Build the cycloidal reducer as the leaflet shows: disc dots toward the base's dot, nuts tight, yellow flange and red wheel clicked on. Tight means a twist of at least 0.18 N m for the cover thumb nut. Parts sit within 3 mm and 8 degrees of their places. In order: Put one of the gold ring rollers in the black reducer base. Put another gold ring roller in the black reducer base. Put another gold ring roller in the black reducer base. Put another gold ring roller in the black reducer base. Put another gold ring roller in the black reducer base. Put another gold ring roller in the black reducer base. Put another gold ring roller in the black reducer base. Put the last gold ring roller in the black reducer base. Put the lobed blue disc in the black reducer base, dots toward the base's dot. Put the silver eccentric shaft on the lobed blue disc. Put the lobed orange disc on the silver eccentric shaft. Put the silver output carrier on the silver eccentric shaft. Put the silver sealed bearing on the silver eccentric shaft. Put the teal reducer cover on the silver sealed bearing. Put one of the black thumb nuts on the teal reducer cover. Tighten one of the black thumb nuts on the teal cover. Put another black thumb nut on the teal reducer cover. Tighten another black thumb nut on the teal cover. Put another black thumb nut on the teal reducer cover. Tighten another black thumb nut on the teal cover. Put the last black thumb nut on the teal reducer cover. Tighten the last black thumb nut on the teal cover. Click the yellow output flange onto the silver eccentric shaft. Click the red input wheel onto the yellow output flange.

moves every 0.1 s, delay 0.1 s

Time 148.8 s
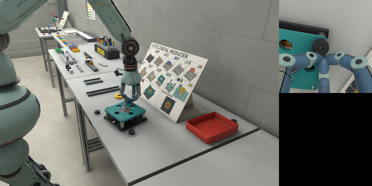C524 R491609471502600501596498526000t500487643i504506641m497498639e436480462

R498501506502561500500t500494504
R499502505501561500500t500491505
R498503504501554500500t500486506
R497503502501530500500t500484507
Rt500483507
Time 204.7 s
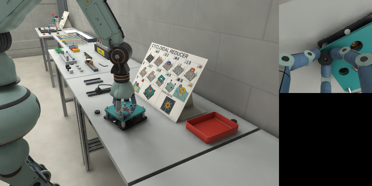C524 R483608435499600500539500592020t500482646i516509645m485510646e434475442

R499499500500559500500m517488489
R500499500500559500500
R500499500500558500500
R500499500499558500500
R500499500499559500500
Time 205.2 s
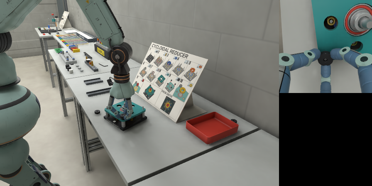C524 R483608435499600501600501505020t500482646i516509645m485509646e434475442

R499499500500559499500
R499499500500558499500
R500499500500558500500
R500499500500559500500
R500499500500558500500
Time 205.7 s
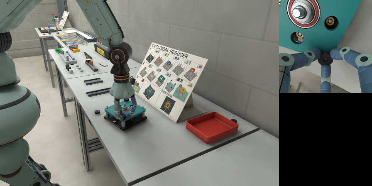C524 R483608435499600500548501412020t500482646i516509645m485509646e434475442

R500499500500558500500
R500500500499559500500
R500499500499558500500
R500499500500559500500
R500500500500560499500
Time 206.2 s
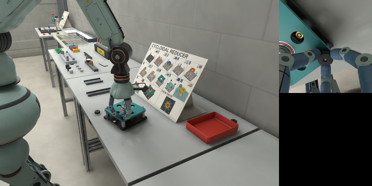C524 R483608435499600500443500417020t500482646i515509645m485509646e434475442

R500499500499559500500
R500499500499555500500
R500500500500534500500
hold
R500499500500502500500t500512494i487493493m515489491
